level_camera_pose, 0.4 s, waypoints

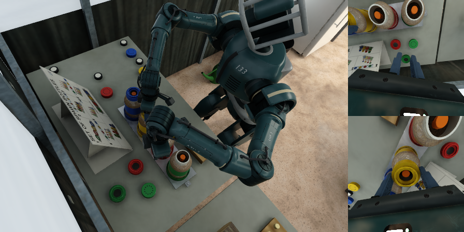R -8 824 516, 0 100 0, -16 0 -99, 66. L 25 713 294, 0 100 0, 29 0 -96, 23. Base. Camera 996, 10 85 52, 99 -12 0
R498706379500600500484500401066 L506678323500600500529500404023 B500500500

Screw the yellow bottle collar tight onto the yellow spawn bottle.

R498708379501600501413501451050
